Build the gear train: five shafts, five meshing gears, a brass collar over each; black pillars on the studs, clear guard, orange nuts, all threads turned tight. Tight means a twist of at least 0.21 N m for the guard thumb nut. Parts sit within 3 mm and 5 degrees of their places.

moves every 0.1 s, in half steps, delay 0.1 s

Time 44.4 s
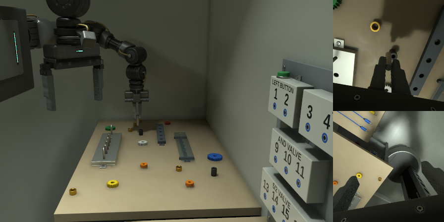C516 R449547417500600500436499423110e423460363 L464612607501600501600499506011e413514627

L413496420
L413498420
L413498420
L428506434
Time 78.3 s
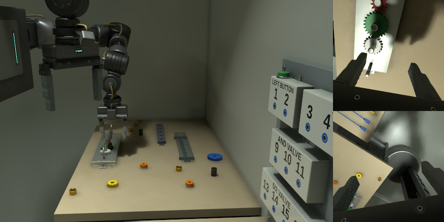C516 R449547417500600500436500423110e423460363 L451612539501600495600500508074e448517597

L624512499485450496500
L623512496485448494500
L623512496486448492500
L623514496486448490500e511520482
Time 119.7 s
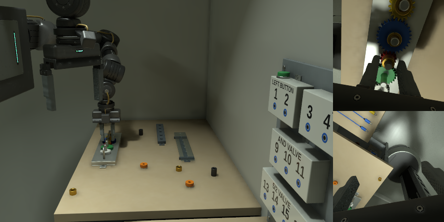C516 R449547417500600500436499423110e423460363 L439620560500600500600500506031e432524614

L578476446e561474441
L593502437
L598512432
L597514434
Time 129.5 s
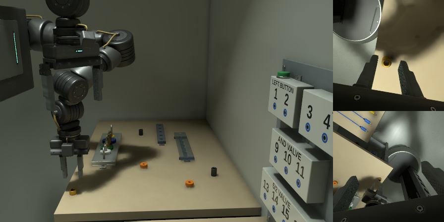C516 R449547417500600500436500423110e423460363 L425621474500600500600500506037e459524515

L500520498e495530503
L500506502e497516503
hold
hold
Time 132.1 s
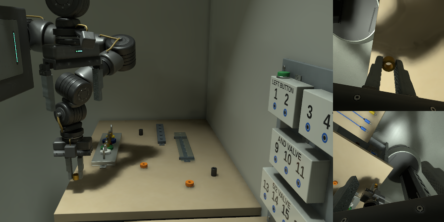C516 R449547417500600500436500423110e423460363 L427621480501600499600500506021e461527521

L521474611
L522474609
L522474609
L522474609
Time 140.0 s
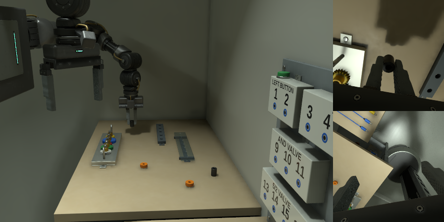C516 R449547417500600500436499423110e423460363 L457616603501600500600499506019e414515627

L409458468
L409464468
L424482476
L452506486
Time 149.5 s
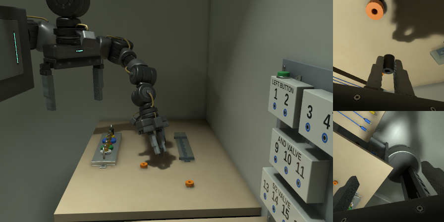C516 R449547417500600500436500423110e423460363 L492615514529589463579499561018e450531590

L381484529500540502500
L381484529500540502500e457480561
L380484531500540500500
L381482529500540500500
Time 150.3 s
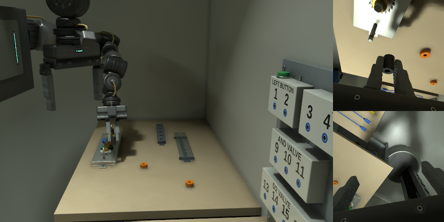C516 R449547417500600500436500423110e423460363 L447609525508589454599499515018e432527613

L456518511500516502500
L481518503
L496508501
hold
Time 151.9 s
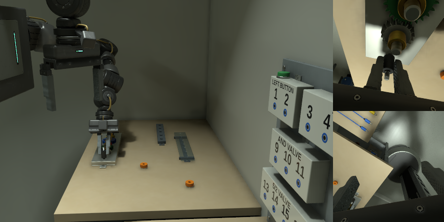C516 R449547417500600500436500423110e423460363 L440624526502589454600500505018e428535614

hold
hold
L500502500500500500511
hold
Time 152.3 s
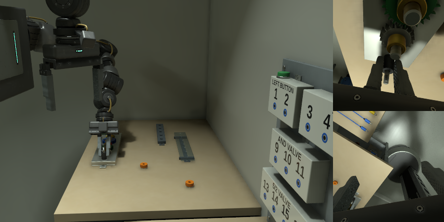C516 R449547417500600500436500423110e423460363 L440625526503589454600500505018e428536614

hold
hold
L498488500
L498470500
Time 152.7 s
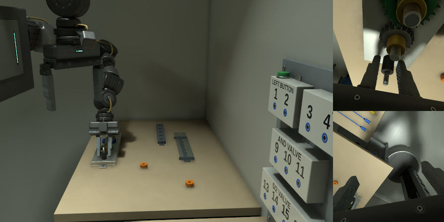C516 R449547417500600500436499423110e423460363 L440625526503589454600500505029e428536614

L504444501
L511420505502500500500
L533424517506500500540
L568456532512500501500e523448491
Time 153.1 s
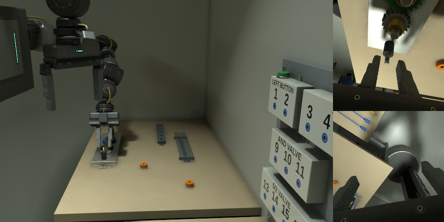C516 R449547417500600500436499423110e423460363 L441614527503589454600500505029e428531615

L597494548518500503500e532462479
L612512554520500501500e539474469
L616518557520500501500e540482465
L614516554520500501500
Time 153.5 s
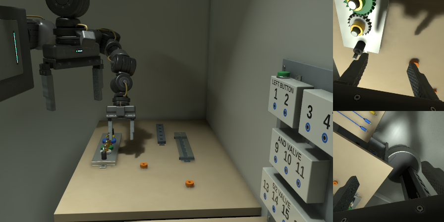C516 R449547417500600500436499423110e423460363 L459612536502593464600500505069e433523613

L612516556520500501500
L610518555521500499500
L610518555521500499500
L612518556523500500500
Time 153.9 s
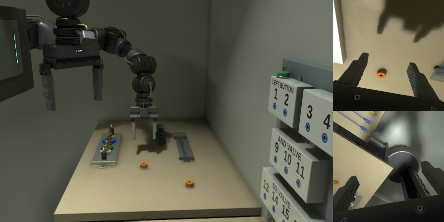C516 R449547417500600500436500423110e423460363 L480615546501597476600500505069e441521605

L612518554523500500500e555494421
L612518554521500499500e558498412
L612518554521500499500e557508397
L610520555521500499500e556520380
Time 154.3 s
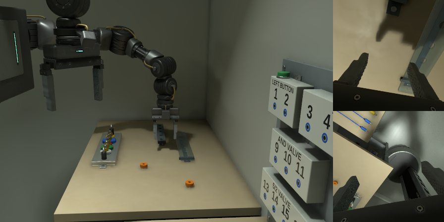C516 R449547417500600500436499423110e423460363 L501619557500599489600501505069e451520591

L591524546519500499500e548530378
L562530531513500499500e528538398
L533528515
L513520507504502499500
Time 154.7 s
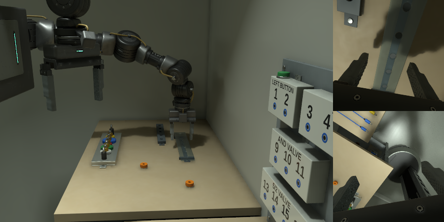C516 R449547417500600500436500423110e423460363 L517623564499600499600501505069e460525569

hold
L500502502
hold
L500502500
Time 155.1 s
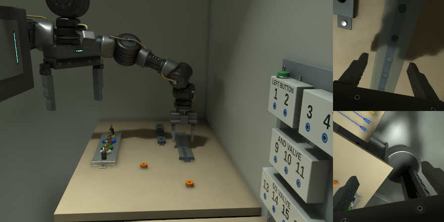C516 R449547417500600500436500423110e423460363 L517625565500600500600500504069e461528565

L500508500500498500500
L500516500
L502524500500498500500
L504528501
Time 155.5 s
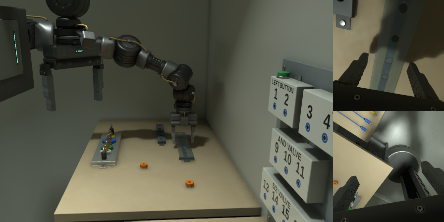C516 R449547417500600500436500423110e423460363 L518627565500600500600500505069e461529564

L502524500
L502514500
hold
L500502502
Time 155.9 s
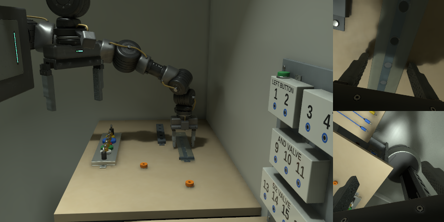C516 R449547417500600500436500423110e423460363 L518630565500600500600500506069e460534560

hold
L500500502500498500460
L500500500500498500460
L500500500500500500460
L498500500500500500460
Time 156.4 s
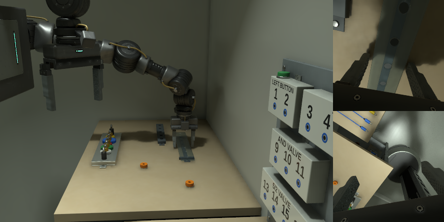C516 R449547417500600500436500423110e423460363 L518631565500600500600500506058e460534560

L500500500500500500490
L500500500500500500490
L498490500500500500490
L494472499
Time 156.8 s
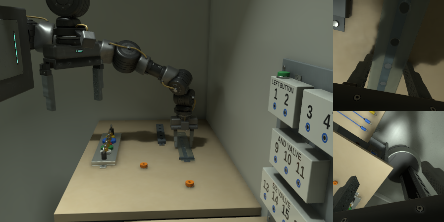C516 R449547417500600500436500423110e423460363 L518631565500600500600500506054e460535560

L477456500
L449448499
L420446498e464446633
L398452496e450456632
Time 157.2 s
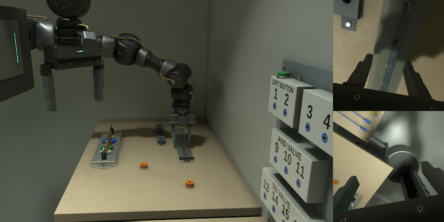C516 R449547417499600500436499423110e423460363 L514625565500600501600500507054e459526572

L384464495e445466616
L376474493e446468598
L374478492500502502500
L374478492
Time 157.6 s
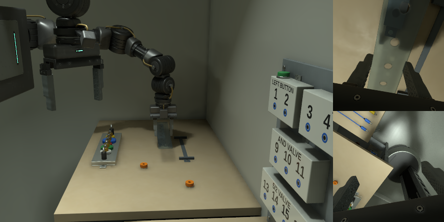C516 R449547417500600500436499423110e423460363 L494617564501600500600499506054e449519594

L371478494
L373476494
L373478496
L375478495e457492545
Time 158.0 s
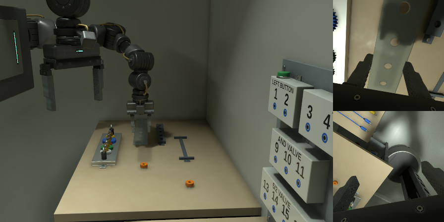C516 R449547417500600500436499423110e423460363 L470613563501600500600499506054e439517607

L376482493e464494536
L378492493e472496528
L389506496
L426526498
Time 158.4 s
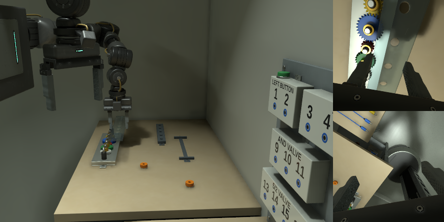C516 R449547417500600500436500423110e423460363 L447609562501600500600499506054e432516614

L465534499
L488528499
hold
hold
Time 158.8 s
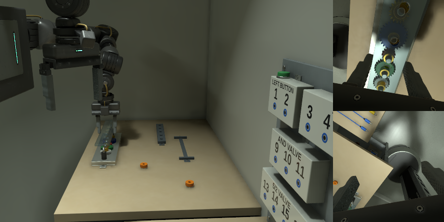C516 R449547417500600500436500423110e423460363 L438614561500600500600500506054e431520615

hold
L500502498
L505506497
L505512497
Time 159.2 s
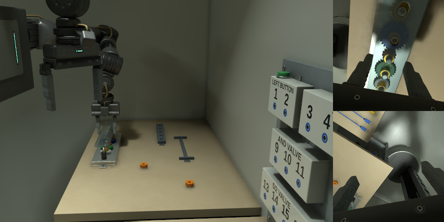C516 R449547417500600500436500423110e423460363 L437615561500600500600500506054e431520615

L502514499
L498514500
L498514500
L500514500498500500500
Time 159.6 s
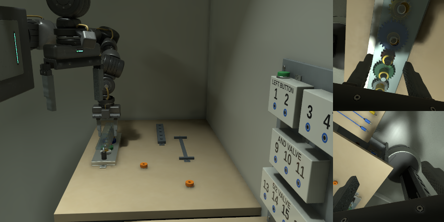C516 R449547417500600500436499423110e423460363 L438617561500600501600500506054e431522615

L500516500
L500516500
L500514500
hold
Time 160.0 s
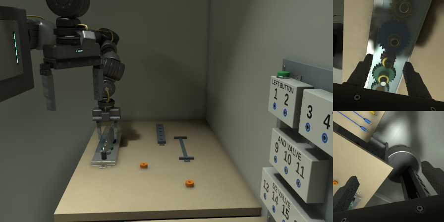C516 R449547417500600500436500423110e423460363 L438620561500600500600500506054e431524615

hold
hold
L498500500500500500510
L498500500500500500509
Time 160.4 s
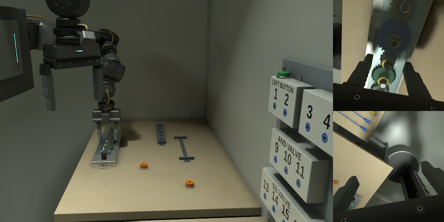C516 R449547417500600500436500423110e423460363 L438621561500600500600500506054e431524615

hold
L500500500
L500498500
L500484500
L502468499
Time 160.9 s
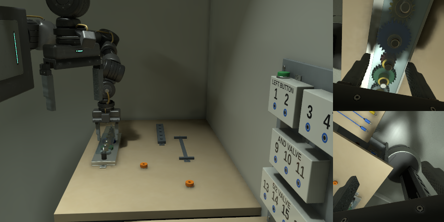C516 R449547417500600500436500423110e423460363 L438621561500600500600500506063e431524615

L514448485500496500500
L529442468500492500480
L549462445500486500500
L564494430502482500500e573488426
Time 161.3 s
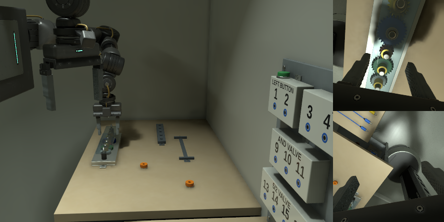C516 R449547417500600500436499423110e423460363 L440613558500600499600500509059e433519613

L572518419502480500500
L577522419500480500500
L575522418500480500500
L575522418498480500500
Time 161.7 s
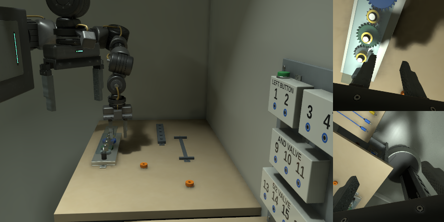C516 R449547417500600500436499423110e423460363 L453614544500600500598500521043e446519598

L573524418500480498500
L575522418500478498500
L573524418500480498500
L566526426498482500500
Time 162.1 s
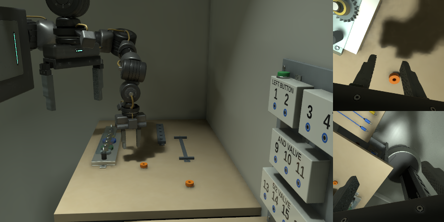C516 R449547417500600500436499423110e423460364 L468618529500600500594500534043e456523582

L546532448498488500500
L525532473500492500500e508518463
L508524494e502510484
Le501500494
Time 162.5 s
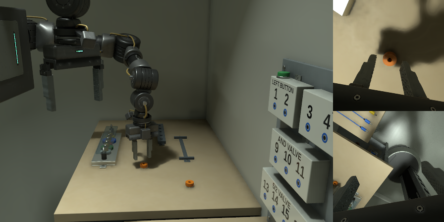C516 R449547417500600500436500423110e423460363 L477624518499600500591501542043e460528569

L500502500499500498500
hold
hold
L500508500
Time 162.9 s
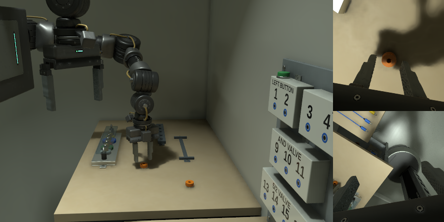C516 R449547417500600500436499423110e423460363 L478625518500600500590500543043e460528569

L500518500
L502528499
L503530497
L503524497
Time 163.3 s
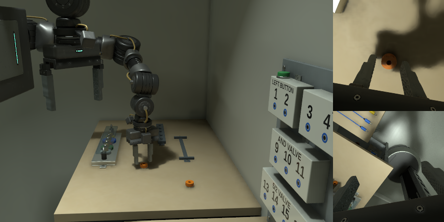C516 R449547417500600500436500423110e423460363 L478628518500600500590500543043e460530568

L500514498500500500460
L500506500500500500460
L500502500500500500460
L500500500500500500471
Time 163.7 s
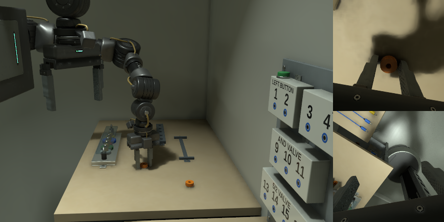C516 R449547417500600500436500423110e423460363 L478632517500600500590500543029e459532567

L500496500
L497482503
L493466511500494500500
L480454536500480500500
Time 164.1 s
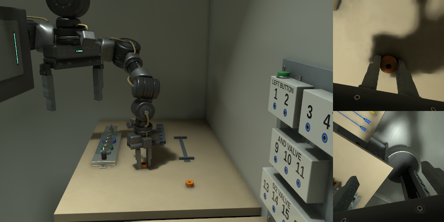C516 R449547417500600500436500423110e423460363 L478631518500600500590500543027e459532567

L465452565500462500500
L452460591500450500500
L445472601500444500500e457480604
L444478603500442502500
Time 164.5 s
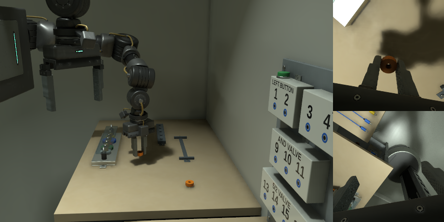C516 R449547417500600500436500423110e423460363 L473622528501600500580500561027e456527580

L445478601500440502500
L445478601500440502500
L444478603502440500500
L444478605502442500500
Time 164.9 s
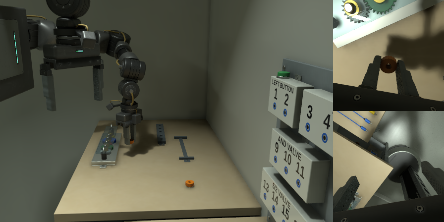C516 R449547417500600500436500423110e423460363 L462618547500600500551500586027e445524600

L442478605500442500500
L443478603500442500500
L444478603500440500500e399478579
L445478601500442502500e395476572
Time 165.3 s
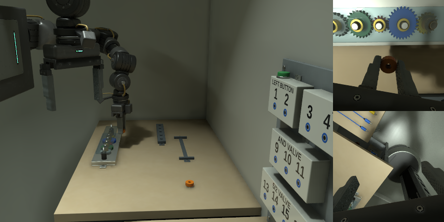C516 R449547417500600500436500423110e423460363 L451614567501600500514500599027e428521618

L445480601500442502500e388480566
L445482600500442500500e386480557
L449490594500446500500e394488543
L462508567500462500500
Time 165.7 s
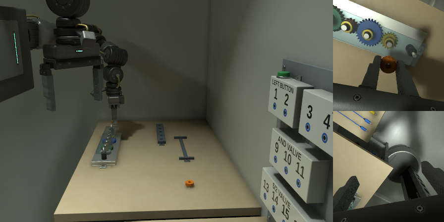C516 R449547417500600500436500423110e423460363 L441610586500600500475500597027e407517630

L480526536502480500500
L495524513502492500500
hold
hold
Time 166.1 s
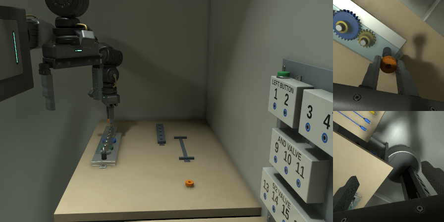C516 R449547417500600500436500423110e423460363 L436613596500600500458500591027e397517634

L498500500
hold
hold
L502504499
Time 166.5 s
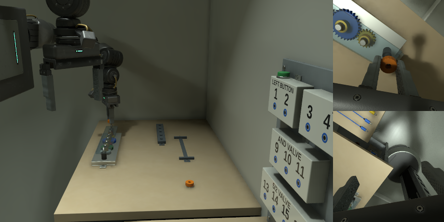C516 R449547417500600500436500423110e423460363 L435613596500600500458500591027e397517634

L505508497
L505512497
L502514499
L500516500
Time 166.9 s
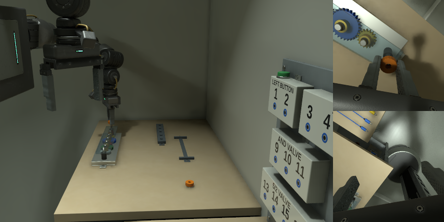C516 R449547417500600500436500423110e423460363 L436614595500600500458500591027e398518633

L500514500
L500510500
L500504500
hold
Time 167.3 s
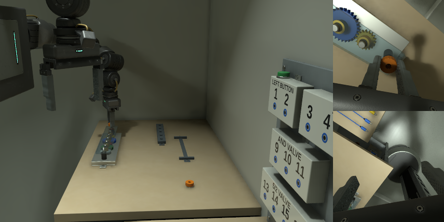C516 R449547417500600500436500423110e423460363 L436617595500600500458500591027e399519633

hold
L500502500500546500500
L500502500500590500500
L500502500500620500500
